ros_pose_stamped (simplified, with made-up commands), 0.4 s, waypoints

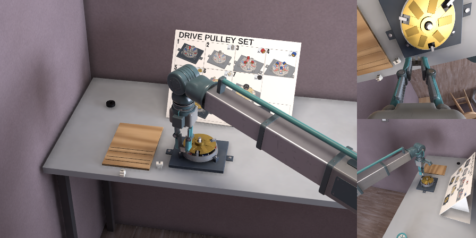R 735 -415 86, 0 0 -100, -98 22 0, 19. Base. Camera 457 972 1185, 17 -80 -58, -98 -20 0
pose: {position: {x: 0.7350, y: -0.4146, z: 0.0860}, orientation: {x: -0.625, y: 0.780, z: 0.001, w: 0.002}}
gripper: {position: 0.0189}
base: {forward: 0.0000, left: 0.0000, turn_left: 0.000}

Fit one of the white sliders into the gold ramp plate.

pose: {position: {x: 0.6740, y: -0.4815, z: 0.0990}, orientation: {x: -0.346, y: 0.938, z: 0.002, w: -0.001}}
gripper: {position: 0.0000}
base: {forward: -0.0001, left: 0.0000, turn_left: 0.000}
